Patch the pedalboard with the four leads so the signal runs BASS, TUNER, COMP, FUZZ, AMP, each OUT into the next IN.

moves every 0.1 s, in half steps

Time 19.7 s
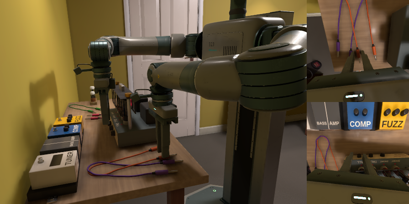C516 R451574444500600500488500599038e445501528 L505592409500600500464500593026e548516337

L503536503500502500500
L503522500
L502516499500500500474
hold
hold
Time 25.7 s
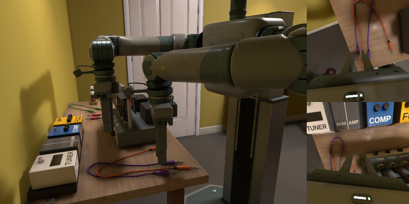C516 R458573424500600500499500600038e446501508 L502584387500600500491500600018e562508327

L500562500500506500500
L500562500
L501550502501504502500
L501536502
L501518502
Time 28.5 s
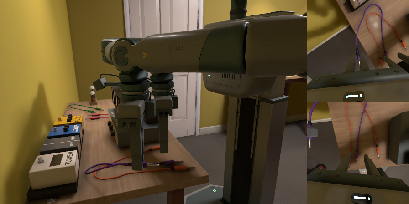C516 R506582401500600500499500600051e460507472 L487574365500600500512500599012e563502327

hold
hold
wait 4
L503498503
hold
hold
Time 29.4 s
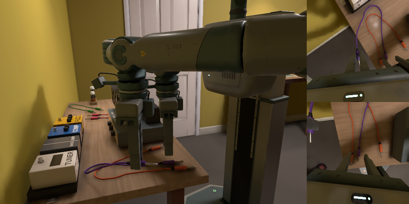C516 R508582400500600500499500600051e461507470 L487574365499600500513500599012e563502327

hold
R499522506501494502476
R498546510501488502500
R498562510501486502500
R498562507500490500500
R499550506
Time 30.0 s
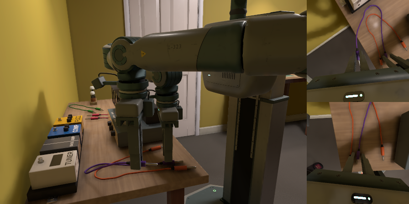C516 R508591401500600501492499600027e461513471 L487574365500600500513500599012e563502327

R501536504
R501520504
hold
hold
R501500502500498500473
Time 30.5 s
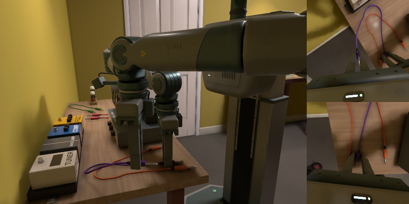C516 R508596401500600500492500600027e462516471 L487574365499600500513500599012e563502327

hold
hold
hold
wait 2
R500476503
R500448503498504501500e496462501 L501494504500498497500
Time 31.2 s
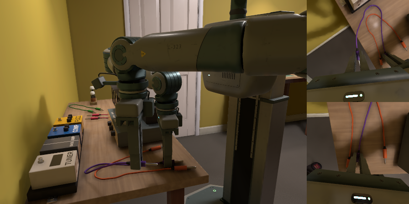C516 R507594401500600501491499600013e462516471 L487574365500600500513500599012e563502327

R493410504498514501500 L498478504500484497500
R482386507500530500500 L495456507500466500500
R466370510500552500500 L489428506500438500500
R452362511500572500500 L486406509500414500500
R443366513500584500500 L485400507500398500500e482442515
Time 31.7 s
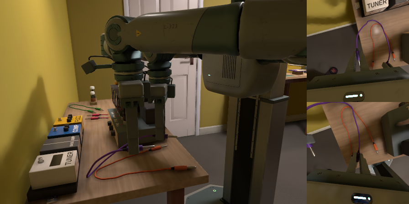C516 R501570402499600500524501597013e459501474 L485562365500600501475499597012e561497328

R441374513500590500500 L485404510499392498500
R441390513500592500500e491428536 L484416508500390500500
R441404513500592500500e494432534 L484426508500390500500
R439420514500592500500 L482440507500390500500
R439434514500592500500 L484452508500390500500
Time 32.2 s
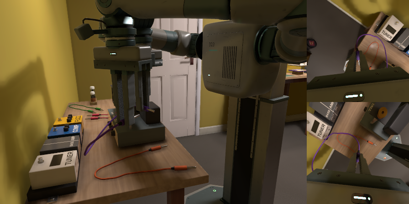C516 R488548404500600500579500561013e457485482 L481546367500600501413500549012e559486331

R439450514500592500500 L484468508499390498500
R441464513500592500500 L484478508499390498500e480480517
R441480513500592500500 L484492508500390500500e482482515
R439494514501592502500 L484502508498390501500e485486513
R439512514501592502500 L484516508498390501500e482496513
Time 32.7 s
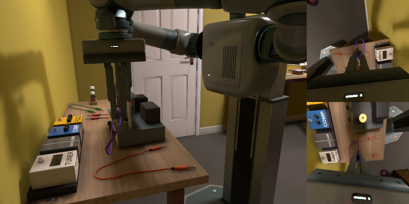C516 R475543406500600500600500497013e455480488 L477543368500600500405500470012e556482334

R441524513500590500500 L484526508500390500500e479504512
R441540513498592501500 L482542507500390500500e482512510
R441554513498592501500 L482552507500390500500e479518509
R441570513500592500500 L485566507500390500500e478528508
R439584514500592500500 L485576507500390500500e478532508
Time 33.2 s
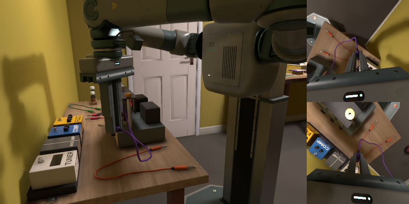C516 R462554408500600500576500435013e453483492 L473554369500600500456500410012e552484335

R439600514500592500500 L485592507500390500500e474544509
R443614513500588500500 L484598508500392500500e472548510
R452620511498574501500 L487588506498410501500e478546508
R465618508500554503500 L491568505500432503500e482534507
R481600505500532503500 L495540504500462503500
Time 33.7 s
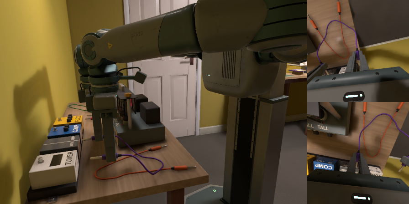C516 R451578410500600501530500405013e450496494 L470572370500600500522500402012e548492336

R493576504 L501516504501482502500
R500546503
R501524502
L501498502
hold
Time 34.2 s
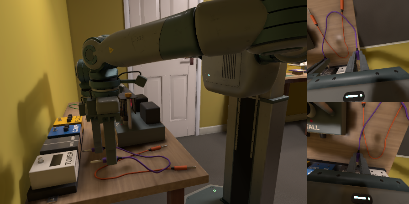C516 R450587410500600500526500404013e450502494 L470574370499600500526500403012e548493336

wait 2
R497498500
R492498499499500498500
R489498499
R489498499
R489498499
